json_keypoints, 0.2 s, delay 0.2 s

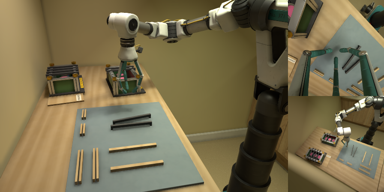R 492 -322 107, 0 -1 -100, -7 100 -1, 29, tips 0 -21 199, 18 11 199, -18 10 199. Base. Camera 683 558 521, -26 -86 -44, -96 28 1
{"arm": {"points": [492.0, -321.6, 227.1, 493.8, -347.0, 107.3, 490.4, -297.9, 107.0], "thumb": [0.0, -21.3, 199.1], "index": [18.2, 10.6, 199.0], "middle": [-17.8, 10.2, 199.2]}, "base": [0.0, 0.0, 0.000]}

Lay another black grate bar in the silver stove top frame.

{"arm": {"points": [501.1, -215.2, 199.3, 503.0, -239.6, 79.2, 499.1, -190.1, 79.3], "thumb": [0.0, -21.2, 199.2], "index": [18.1, 10.4, 199.0], "middle": [-18.1, 10.3, 199.2]}}
